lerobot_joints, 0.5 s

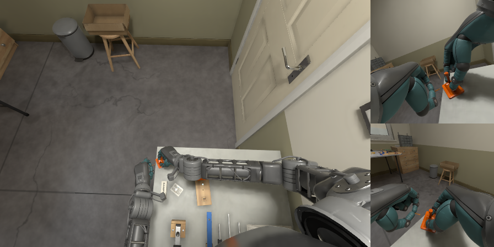R joints 1 26 -56 101 -16 -41 89, 375 11 24, 5 50 -86, 99 -10 0, 6, tips 15 32 124, 16 61 125, 6 44 74, -10 40 66. L joints -21 14 -28 99 -28 -18 50, 385 62 10, 30 -30 -91, -93 11 -35, 0, tips 18 -39 106, 19 -51 108, 7 -45 63, -10 -43 56. Torso joints 486. Base. Camera 208 -28 844, 31 -18 -93, -50 -87 0
{"right_j1.pos": 1.1, "right_j2.pos": 25.9, "right_j3.pos": -56.1, "right_j4.pos": 100.9, "right_j5.pos": -15.6, "right_j6.pos": -41.3, "right_j7.pos": 88.6, "right_grip.pos": 6, "right_thumb_x.pos": 14.9, "right_thumb_y.pos": 31.8, "right_thumb_z.pos": 124.2, "right_index_x.pos": 15.6, "right_index_y.pos": 61.3, "right_index_z.pos": 125.3, "right_middle_x.pos": 6.2, "right_middle_y.pos": 43.7, "right_middle_z.pos": 74.1, "right_ring_x.pos": -10.0, "right_ring_y.pos": 40.5, "right_ring_z.pos": 65.9, "left_j1.pos": -21.4, "left_j2.pos": 14.3, "left_j3.pos": -28.3, "left_j4.pos": 99.5, "left_j5.pos": -28.1, "left_j6.pos": -17.5, "left_j7.pos": 50.2, "left_grip.pos": 0, "left_thumb_x.pos": 18.1, "left_thumb_y.pos": -38.5, "left_thumb_z.pos": 106.4, "left_index_x.pos": 19.2, "left_index_y.pos": -50.8, "left_index_z.pos": 107.9, "left_middle_x.pos": 6.6, "left_middle_y.pos": -44.5, "left_middle_z.pos": 63.1, "left_ring_x.pos": -9.9, "left_ring_y.pos": -43.2, "left_ring_z.pos": 55.6, "t1.pos": 485.9, "forward.pos": 0.0, "left.pos": 0.0, "turn_left.pos": 0.0}

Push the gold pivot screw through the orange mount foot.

{"right_j1.pos": 1.0, "right_j2.pos": 25.7, "right_j3.pos": -56.1, "right_j4.pos": 100.3, "right_j5.pos": -15.9, "right_j6.pos": -40.9, "right_j7.pos": 88.6, "right_grip.pos": 6, "right_thumb_x.pos": 14.6, "right_thumb_y.pos": 32.0, "right_thumb_z.pos": 124.0, "right_index_x.pos": 15.0, "right_index_y.pos": 61.7, "right_index_z.pos": 125.5, "right_middle_x.pos": 6.2, "right_middle_y.pos": 43.6, "right_middle_z.pos": 74.1, "right_ring_x.pos": -10.0, "right_ring_y.pos": 40.4, "right_ring_z.pos": 66.0, "left_j1.pos": -21.6, "left_j2.pos": 14.0, "left_j3.pos": -28.3, "left_j4.pos": 99.5, "left_j5.pos": -28.3, "left_j6.pos": -17.5, "left_j7.pos": 50.2, "left_grip.pos": 0, "left_thumb_x.pos": 18.2, "left_thumb_y.pos": -43.3, "left_thumb_z.pos": 104.2, "left_index_x.pos": 20.4, "left_index_y.pos": -44.8, "left_index_z.pos": 103.8, "left_middle_x.pos": 6.5, "left_middle_y.pos": -44.6, "left_middle_z.pos": 63.8, "left_ring_x.pos": -9.9, "left_ring_y.pos": -43.2, "left_ring_z.pos": 55.5, "t1.pos": 485.7, "forward.pos": 0.0, "left.pos": 0.0, "turn_left.pos": 0.0}
